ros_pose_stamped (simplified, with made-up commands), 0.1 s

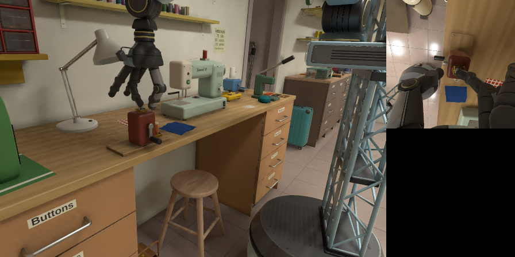R 626 514 155, 0 3 -100, 97 -23 0, 27, tips 0 -28 175, 30 125 157, 0 22 176, -30 122 160. Camera 205 1169 327, 35 -88 -32, -93 -38 3
pose: {position: {x: 0.6258, y: 0.5143, z: 0.1554}, orientation: {x: -0.784, y: -0.620, z: -0.009, w: 0.010}}
gripper: {position: 0.0272}
thumb: {thumb_x: 0.0000, thumb_y: -0.0282, thumb_z: 0.1754}
index: {index_x: 0.0303, index_y: 0.1246, index_z: 0.1570}
middle: {middle_x: 0.0000, middle_y: 0.0223, middle_z: 0.1759}
ring: {ring_x: -0.0303, ring_y: 0.1216, ring_z: 0.1598}

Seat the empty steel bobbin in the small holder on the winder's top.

pose: {position: {x: 0.6244, y: 0.5141, z: 0.1432}, orientation: {x: -0.784, y: -0.620, z: -0.005, w: 0.012}}
gripper: {position: 0.0324}
thumb: {thumb_x: 0.0000, thumb_y: -0.0283, thumb_z: 0.1754}
index: {index_x: 0.0303, index_y: 0.1240, index_z: 0.1574}
middle: {middle_x: 0.0000, middle_y: 0.0267, middle_z: 0.1791}
ring: {ring_x: -0.0303, ring_y: 0.1248, ring_z: 0.1567}
